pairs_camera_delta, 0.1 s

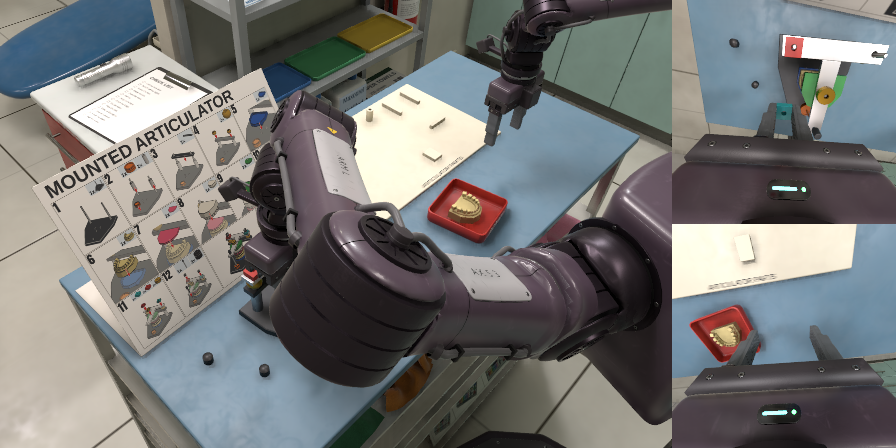R 329 -184 1126, -1 70 72, 75 -47 47, 73. L -67 90 818, -2 70 72, 62 -56 56, 21. Base. Camera 791, 1 -70 -72

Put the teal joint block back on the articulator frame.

R: position x=+0 y=+0 z=+0 rotation rx=-0.1 ry=-0.1 rz=+0.1 | L: position x=+2 y=-46 z=+21 rotation rx=+0.3 ry=+0.2 rz=-0.1 grip=-21 | base forward=+0 left=+0 turn_left=+0.0
